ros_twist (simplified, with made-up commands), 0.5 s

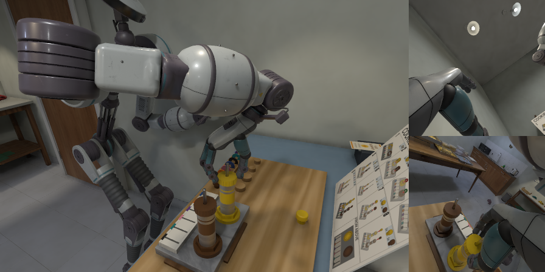R 644 -193 186, 0 -1 -100, -86 -51 0, 48, tips 21 22 153, 34 91 155, 9 89 155. L 477 313 249, 100 -1 -2, -2 9 -100, 119, tips 21 14 152, 30 -130 154, 6 -130 154. Base. Camera 876 -690 543, -47 79 -40, 87 49 -5

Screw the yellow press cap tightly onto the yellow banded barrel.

right_twist: {linear: {x: -0.001, y: 0.000, z: -0.004}, angular: {x: 0.00, y: 0.00, z: -0.39}}
right_gripper: {position: 0.030}
right_thumb: {thumb_x: 0.002, thumb_y: 0.036, thumb_z: -0.006}
right_index: {index_x: -0.002, index_y: -0.015, index_z: -0.002}
right_middle: {middle_x: -0.001, middle_y: -0.009, middle_z: -0.005}
left_twist: {linear: {x: 0.000, y: 0.000, z: 0.000}, angular: {x: 0.00, y: 0.00, z: 0.00}}
left_gripper: {position: 0.119}
left_thumb: {thumb_x: 0.000, thumb_y: 0.000, thumb_z: 0.000}
left_index: {index_x: 0.000, index_y: 0.000, index_z: 0.000}
left_middle: {middle_x: 0.000, middle_y: 0.000, middle_z: 0.000}
cmd_vel: {linear: {x: 0.000, y: 0.000}, angular: {z: 0.000}}
